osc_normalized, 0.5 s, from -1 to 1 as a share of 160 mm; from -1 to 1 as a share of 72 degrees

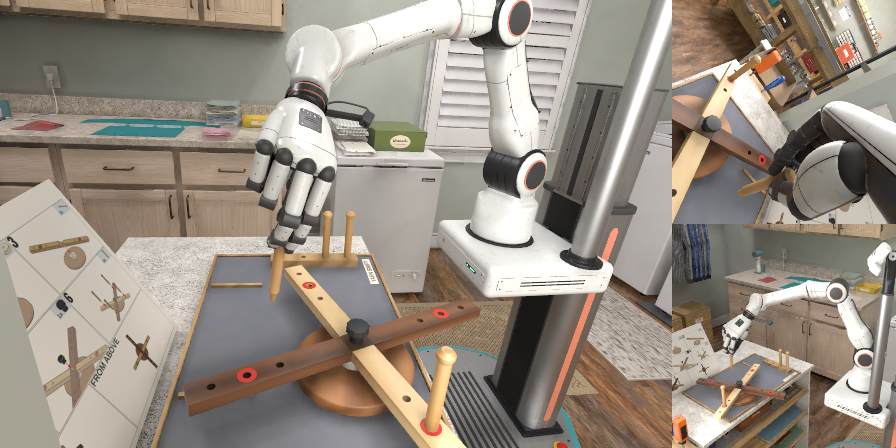R 646 352 206, 34 11 -94, -7 99 9, 3, tips 22 53 176, 33 77 178, 9 79 177, -15 61 79, -31 60 72. Camera 672 878 448, -17 -91 -39, -98 16 6

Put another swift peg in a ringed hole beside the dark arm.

[0.131, 0.564, -0.012, -0.002, -0.015, 0.064, 1.00, 0.000, 0.000, 0.000, 0.000, 0.000, 0.000, 0.000, 0.000, 0.000, 0.000, 0.000, 0.000, 0.000, 0.000, 0.000]
